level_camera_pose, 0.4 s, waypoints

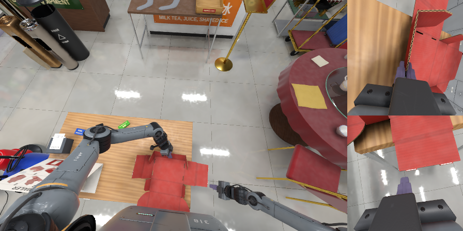R 265 938 -159, -50 87 6, 13 0 99, 0. L -24 913 39, 29 84 -46, -16 -44 -89, 7. Base. Head 6 69. Camera 1768, 0 93 36, 100 0 0
R566734210450587506513500599000 L494728260529584454484456411007 B500500500 E500500

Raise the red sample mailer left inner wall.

R556728221451587506513500599000 L494729260526584453485455412000
